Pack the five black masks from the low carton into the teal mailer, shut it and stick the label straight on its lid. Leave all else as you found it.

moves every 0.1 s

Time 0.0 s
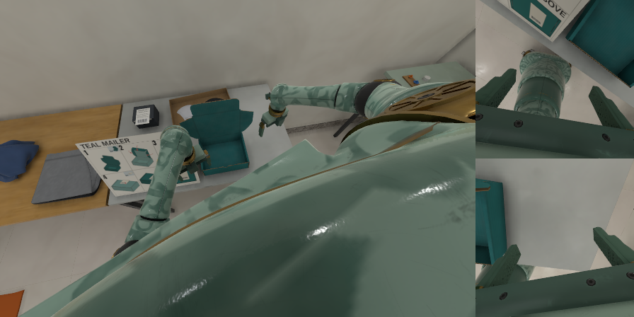C565 R542665366500600500584500554110e588573324 L459647304500600499584501554110e444605235 E467564

hold
E509489
E530465
E555435
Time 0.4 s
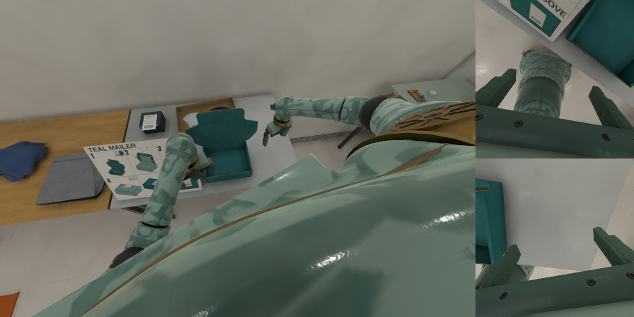C560 R551666362500600500587500548110e594574317 L464648305500600499588501548110e444606238 E471560

E572416
E570417
E550441
hold
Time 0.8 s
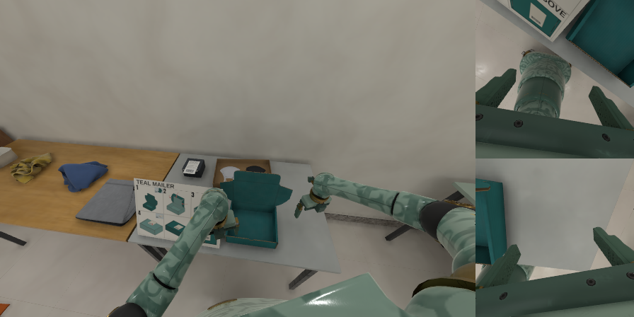C542 R583672340500600499597500523110e613581285 L485655308499600499597501523110e448612249 E487541

hold
hold
hold
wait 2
R499486503501504500500 L494496497504507498460
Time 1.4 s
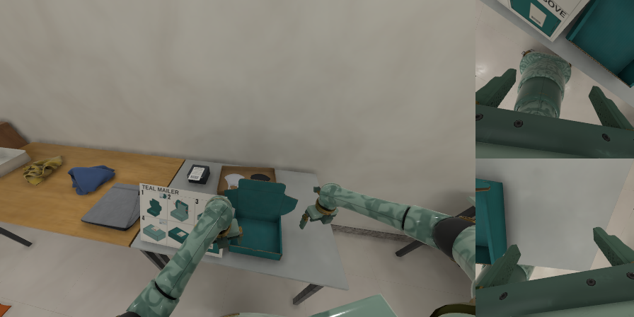C540 R586673338500600499598500521110e614581282 L487655308499600499598501520110e448613249 E488540

R499470507502508501500 L486492495508515496460
R498455513502512501500 L475487492512522495460
R497448518503516500500 L466481489515526495466
R496446525504519500500 L458474488514528495500
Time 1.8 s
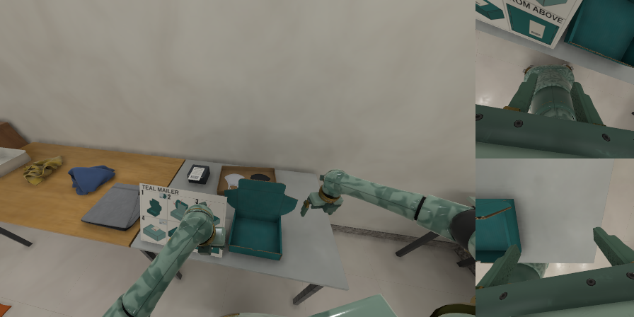C540 R585655343500600504600500503110e618574283 L476650305509598515599493489040e430616242 E488540

R495448530505520500500 L454468489511527496500
R494450535505521499500 L453464492507526497500
R493453538506522499500 L456462495503523497500
R492456541506523498500 L465466500500519498500
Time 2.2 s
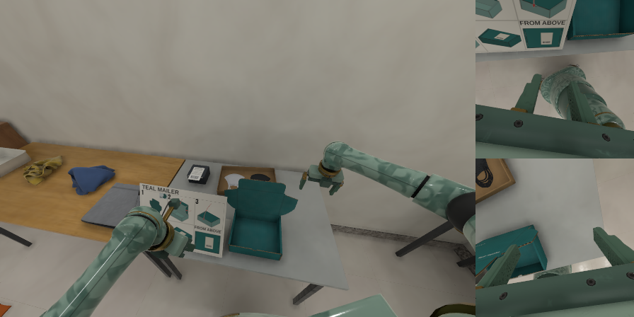C540 R583633358503599512596501471110e616568289 L457634301522595521587491452040e405609236 E488540

R493459542506523497500 L476473503498514498500
R494466537505518497500 L488484503498508499500
R495475527504513498500 L496494502
R497487514503507499500
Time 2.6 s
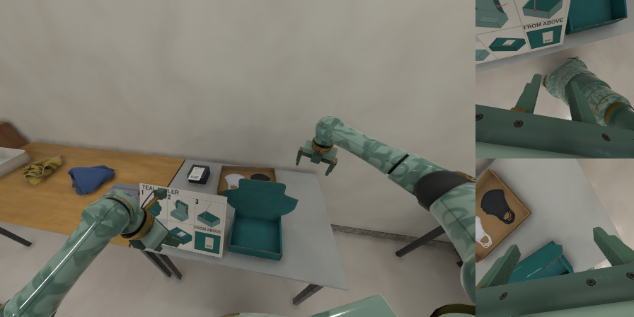C540 R580619372510598516585500448110e607566300 L451627302526595516579489440040e398603239 E488540

hold
hold
hold
B500500501
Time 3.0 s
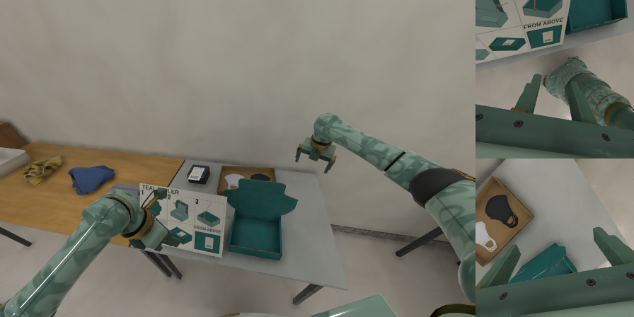C540 R579617375511598518583501444110e606565301 L451627302526595516579489440040e398603240 E488540

B501496509
B504488523
B507481538
B509475551
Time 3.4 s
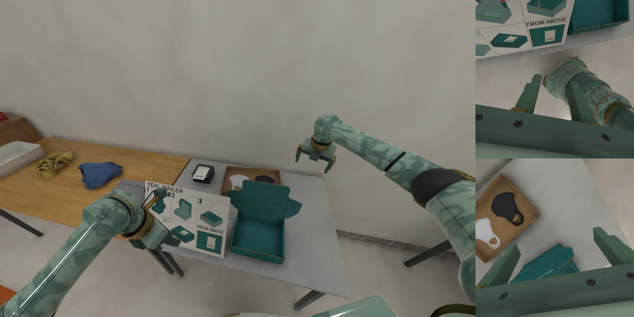C540 R580617375511598518583501445110e606565301 L451627302526595516579489440040e398603240 E488540

B511470561
B512467567
B513466569
R500499500 B512468565
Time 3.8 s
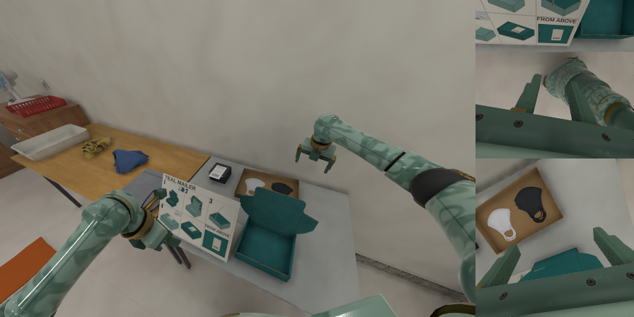C540 R579617375511598518583501445110e606565301 L451627302526595516579489440040e398603240 E488540

B510472557
B508477546
B506484531
B503493515
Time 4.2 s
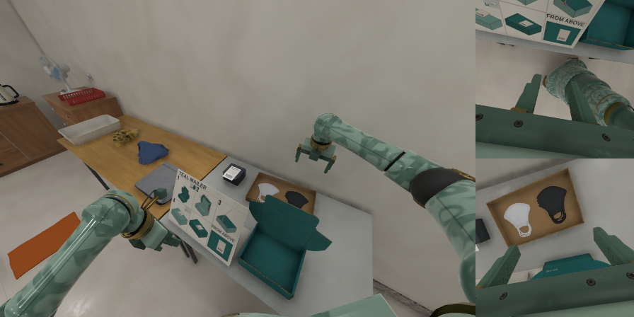C540 R579618375511598517583501445110e605565301 L450627302526595516580489440040e398603239 E488540

hold
hold
hold
hold
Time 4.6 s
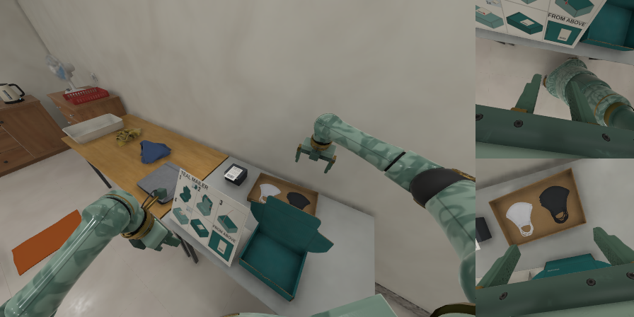C540 R580617375511598518583501445110e606565301 L451627302526595516579489440040e398603240 E488540

hold
hold
hold
R500500499 L500500499
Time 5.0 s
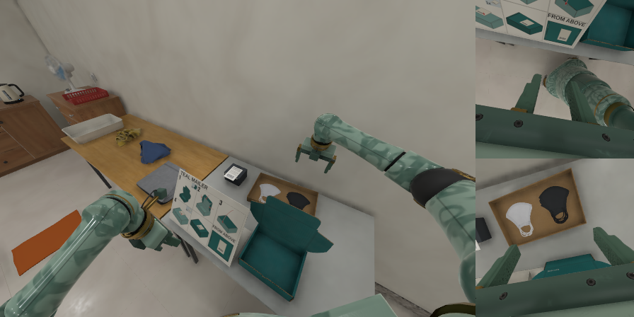C540 R579617375511598518583501445110e606565301 L451627302526595516579489440040e398603240 E488540

R500503500e500504500 L500503500e492496503
R500508500e500509500 L500508500e484495505
R500513500e500514501 L500513500e483499506
R500517500e501518501 L500516500e485504506
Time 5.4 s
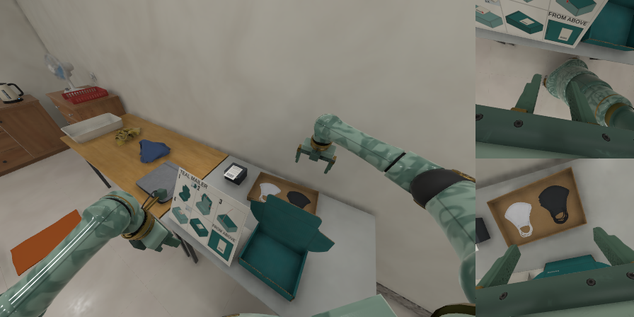C540 R580618375511598518583501445110e606566300 L451627302526595516580489441040e393599241 E488540

R500521499e501521501 L500520500e487508505
R500525499e501523500 L500525499e489510504
R500525500e500523501 L500525499e491512503
R500523500e500522501 L500523500e493514503
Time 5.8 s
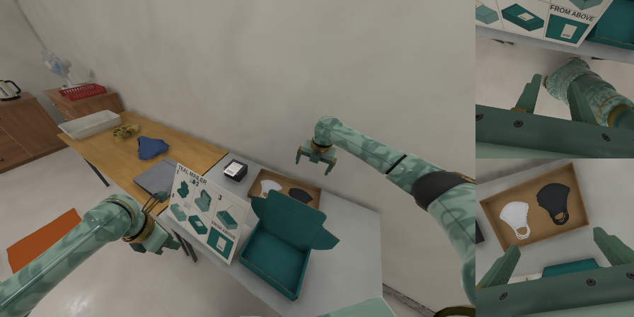C540 R580619373511598518583500445110e607566299 L451629301526595516580489441040e388594242 E488540

R500520500e501520501 L500520500e494514504
R500519499e502520501 L500519500e494514504
R500520499e501520501 L500520499e495515504
R501520500e501520501 L500519500e495515504
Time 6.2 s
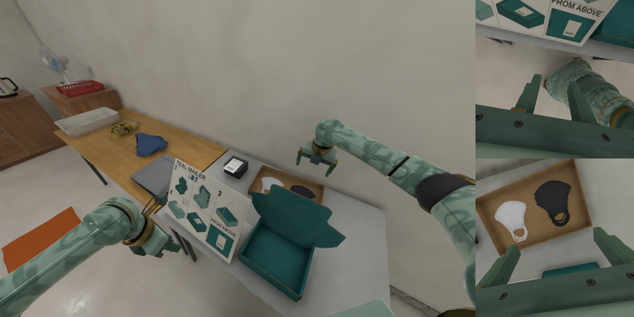C540 R580620372511598518583500444110e608567298 L451629299526595516580489441040e386592241 E488540

R500520500e501520502 L500520500e495515504
R500520500e501520502 L500520499e495516504
R500521499e502521502 L500520499e496517504
R500519499e502521502 L500519500e496517504
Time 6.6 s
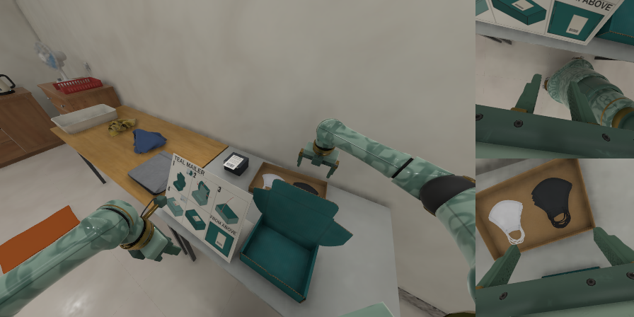C540 R581620370511598518583500445110e609567296 L452629297526595516580489441040e385590241 E488540

R500520499e502521502 L500520500e496517504
R500519500e502520502 L500519500e496516504
R500520500499500500500e501519502 L500520499e496516504
R500519500e502519503 L500519499e496516504
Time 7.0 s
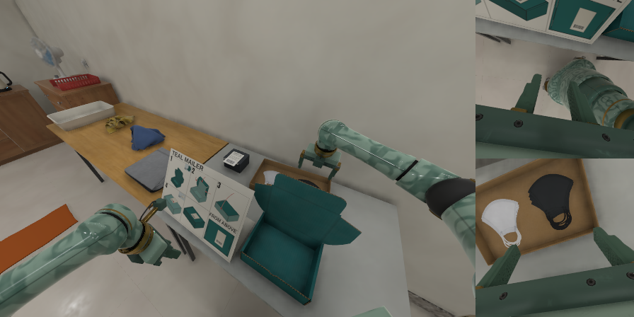C540 R581620367511598517583500444110e610567295 L452629295526595516580489441040e383588240 E488540

R500520500500500500500e503520502 L500520500e496517505
R500520500e503521501 L500520500e496517505
R500520499e503521501 L500521500e496517505
R500519499e503520502 L500520499e496517505
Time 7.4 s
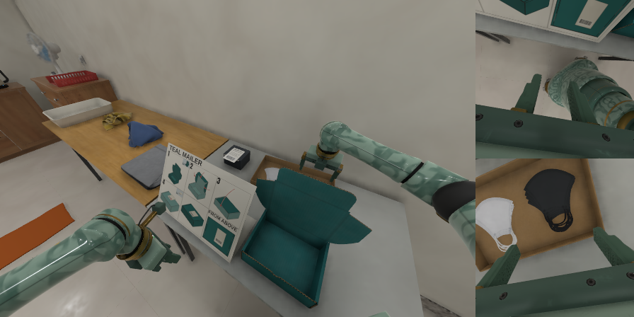C540 R582620364511598517583500445110e612566292 L453629292526595516580489441040e382587239 E488540

R500519500e503519502 L500519499e496517505
R500520500e503519502 L500519500e496517506
R500518500e504519502 L500518500e495516506
R500515499e504518502 L500516499e494515507
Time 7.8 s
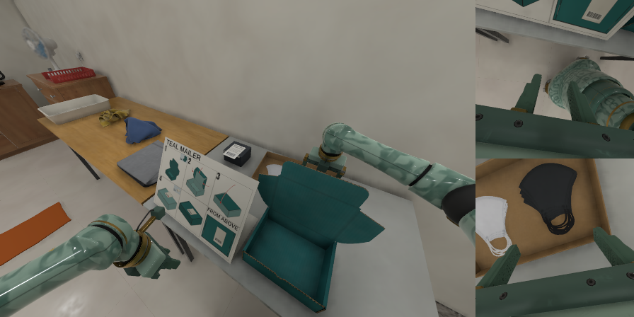C540 R582619361511598517583500444110e614567291 L453628289526595516580489441040e381586239 E488540

R500511499e504514502 L500511500e495511507
R500507499e503508501 L500507499e496505505
R501501500e501503500 Le498499503
hold
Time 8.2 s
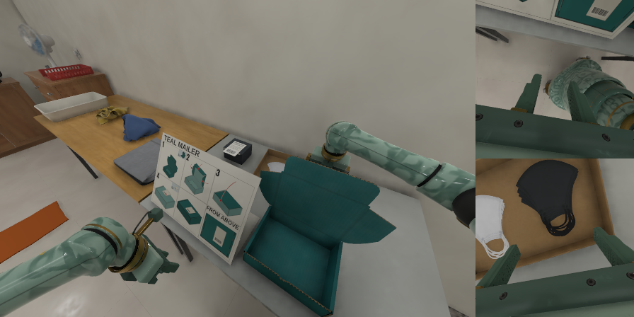C540 R583616359511598517583500444110e616564288 L454626286526595516580489441040e379582239 E488540

hold
hold
hold
R504508505501498500500
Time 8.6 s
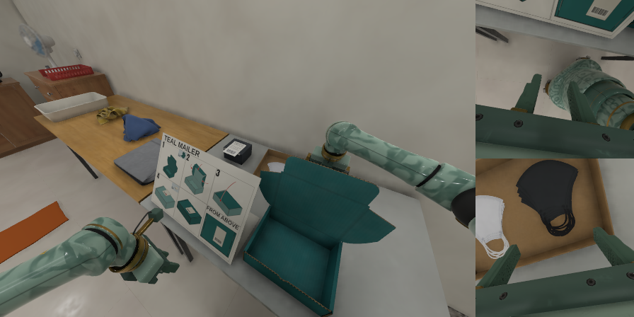C540 R583617359511598517583500445110e616564288 L454626286526595516580489441040e379582239 E488540

R509516512501495500500
R515524518500493500500
R518528522500492499500
R516530519501492499500
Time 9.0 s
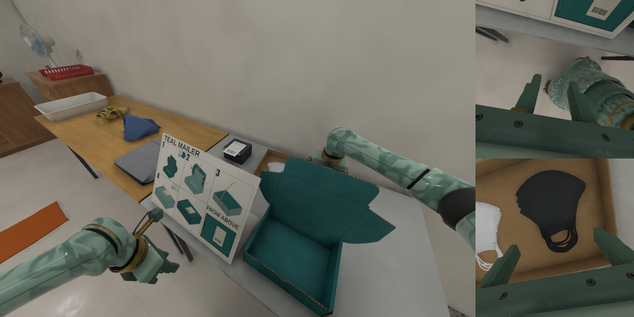C540 R588625365510598518587500451110e613569290 L454626286526595516580489441040e379582239 E488540

R512531514501494500500
R506531508501497500500
R502529503
R500522500
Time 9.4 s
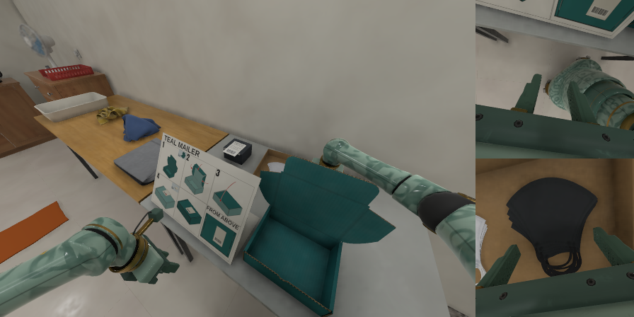C540 R592640370509598519591500457110e608574291 L454626286526595516580489441040e379582239 E488540

R500516500
R500510500
R501506500
hold
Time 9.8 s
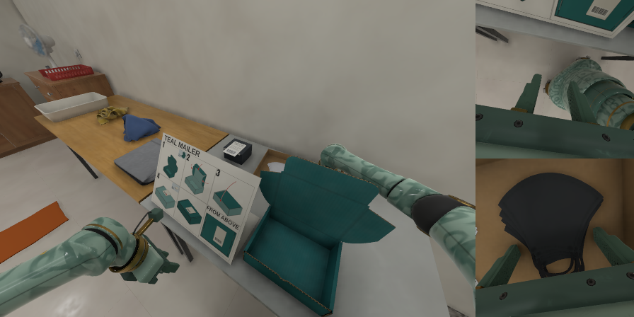C540 R592644371509598519590500457110e607576292 L454626286526595516580489441040e380582239 E488540

hold
hold
R500504499500500500497
R500503499
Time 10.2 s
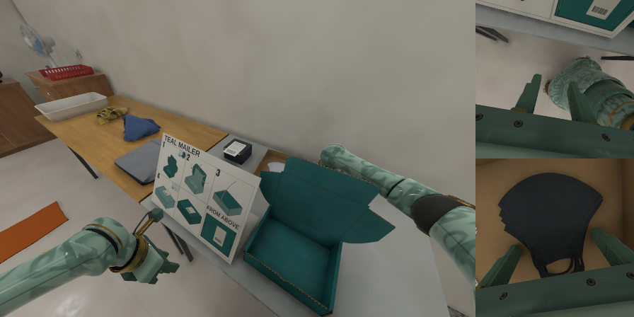C540 R592644371510598519590500457108e607576292 L454626286526595516580488441040e380582239 E488540

R500503500500500500497
hold
R501503499499500500497
hold
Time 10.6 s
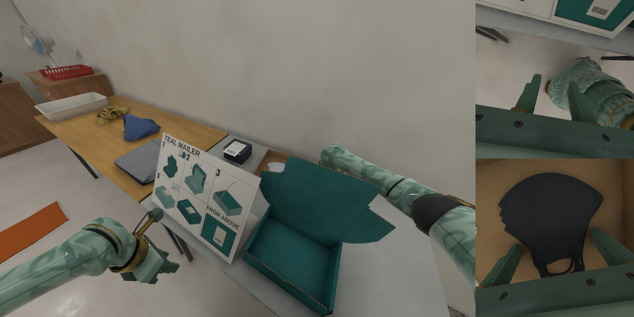C540 R592644371509598519590500457104e607576292 L454626286526595516580488441040e379582239 E488540

R500503499500500500497
hold
R500503500500500500497
hold
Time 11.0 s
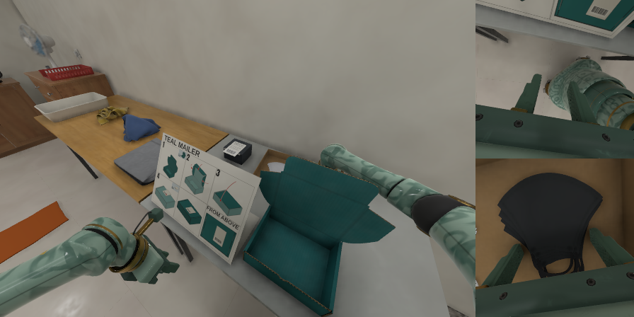C540 R592644371509598519590500457100e607576292 L454626286526595516580489441040e380582239 E488540

R500503500500500500497
hold
R500503499500500500497
hold
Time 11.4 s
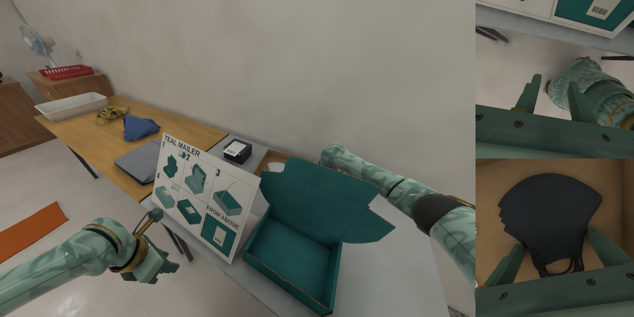C540 R592644371510598520590500457096e607576292 L454626286526595516580489441040e379582239 E488540

R500503500499500500497
hold
R500503500500500500497
hold
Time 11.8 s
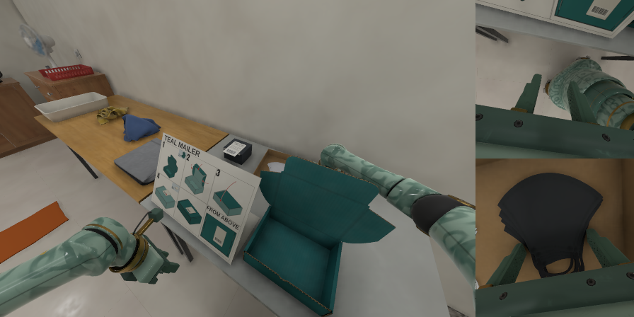C540 R592644371509598519590500457091e607576292 L454626286526595516580489441040e379582239 E488540

R500503499500500500497
hold
R500503499500500500497
hold
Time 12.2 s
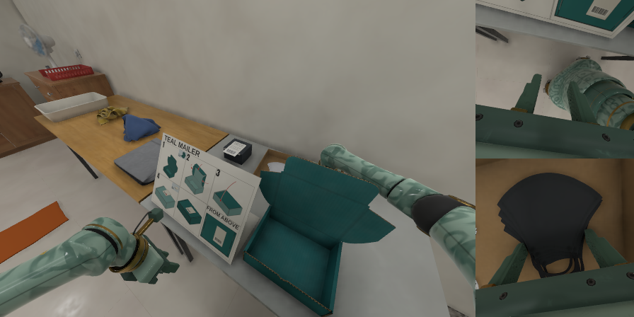C540 R592644371510598519590500457087e607576292 L454626286526595516580489441040e379582239 E488540

R500503500500500500497
hold
R500503499499500500497
hold
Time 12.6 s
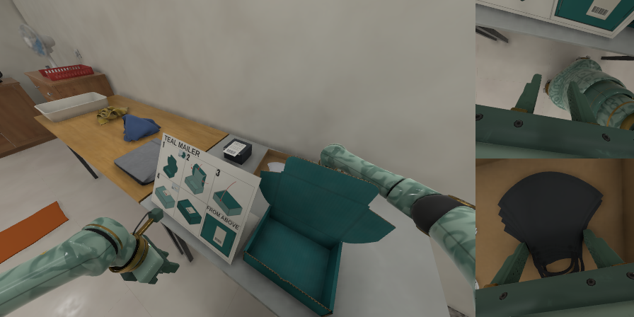C540 R592644371509598519590500457083e607576292 L454626286526595516580488441040e379582239 E488540

R500503499500500500497
hold
R500503499500500500497
hold
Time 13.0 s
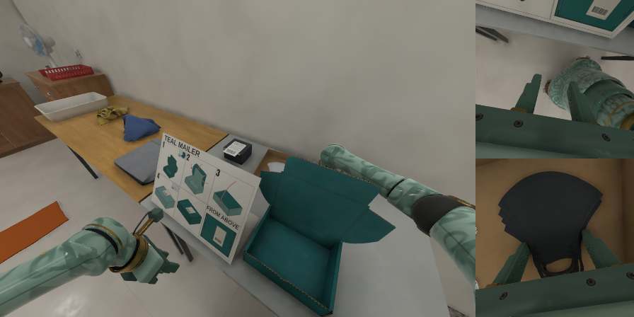C540 R592644371510598520590500457079e607576292 L454626286526595516580489441040e379582239 E488540

R500501499499500500497
R500499499
R500498500500500500497
hold
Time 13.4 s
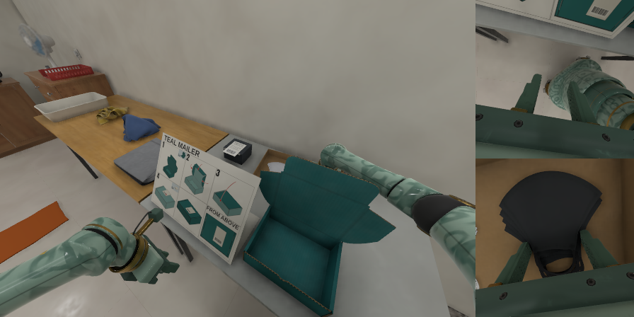C540 R592643370510598519590499457074e607576292 L454626286526595516580488441040e379582239 E488540

R500499500500500500497
hold
R500500499500500500497
hold
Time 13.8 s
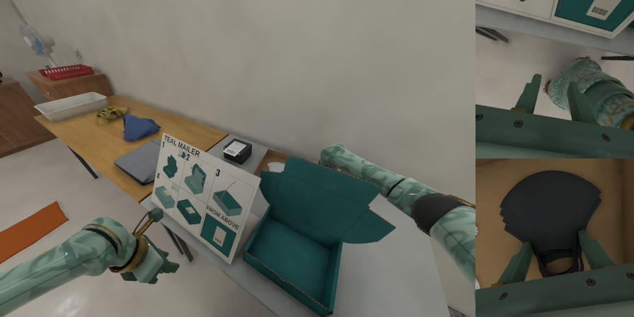C540 R592643370510598519590499457069e607576292 L454626286526595516580489441040e379582239 E488540

R500500499500500500497
hold
R501500500500500500497
R501500500500500500490
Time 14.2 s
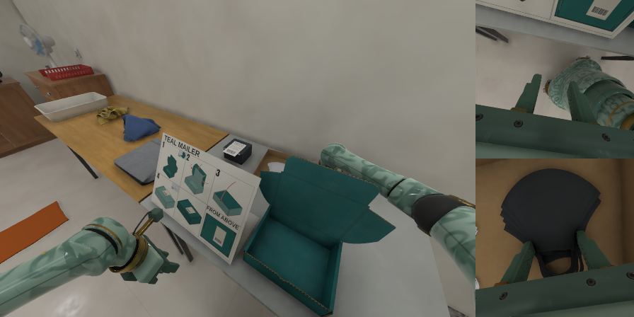C540 R592643370510598519590499457057e607576292 L454626286526595516580489441040e379582239 E488540

R500500500500500500490
R500501500500500500490
R500501500500500500490
R500500499500500500490
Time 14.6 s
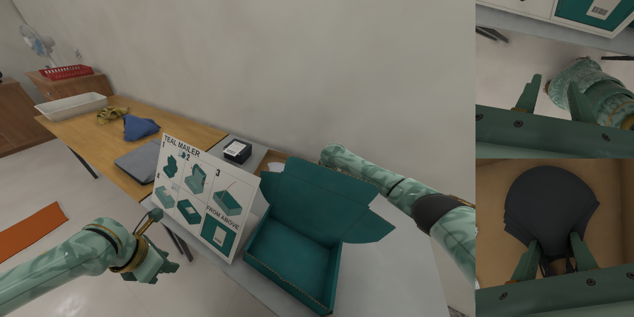C540 R592643370510598519590499457045e607576292 L454626286526595516580489441040e379582239 E488540

R500500499500500500490
R500501500500500500490
R500501500500500500490
R500501500500500501490
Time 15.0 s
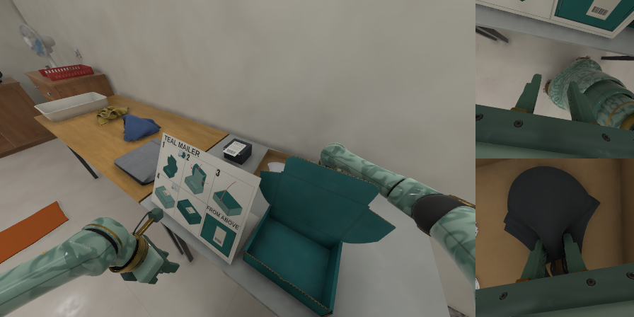C540 R592643370510598519590499457026e607576292 L454626286526595516580488441040e379582239 E488540

R500501499500500501490
R500500499500500500490
R500500500500500500491
R500501500500500500495
